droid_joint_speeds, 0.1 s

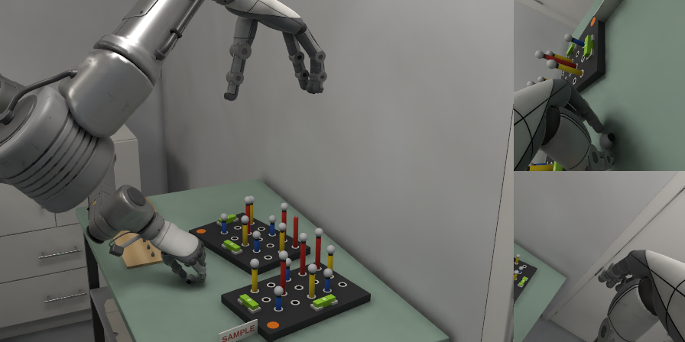R joints 65 91 -20 93 -91 96 -159, 538 -427 564, 0 0 -100, 100 0 0, 104, tips 9 -10 133, 25 112 135, 7 113 135, -11 113 131. L joints 56 34 -98 111 2 -72 61, 554 31 18, 34 33 -88, -70 71 0, 16, tips 15 -28 134, 16 -73 136, 7 -47 72, -11 -45 65. Torso joints 832. Base. Camera 148 -1282 792, 37 86 -36, 92 -40 0

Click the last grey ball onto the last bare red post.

[0.00, 0.00, 0.00, 0.00, 0.00, 0.00, 0.00, 0.00, 0.000, 0.000, 0.000, 0.000, 0.000, 0.000, 0.000, 0.000, 0.000, 0.000, 0.000, 0.000, 0.00, 0.00, 0.00, 0.00, 0.00, 0.00, 0.00, 0.84, 0.000, 0.000, 0.000, 0.000, 0.000, 0.000, 0.000, 0.000, 0.000, 0.000, -0.005, 0.011, 0.000, 0.000, 0.000, 0.00]
